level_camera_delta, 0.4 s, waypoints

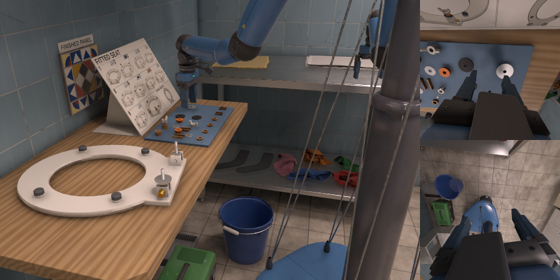R 657 398 1471, 0 100 0, 100 0 -1, 94. L -90 459 1343, 0 100 -1, 42 1 91, 58. Base. Camera 509, -1 42 91, 100 2 0

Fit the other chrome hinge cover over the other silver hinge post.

R500500500 L501505536501500500500 B500500500
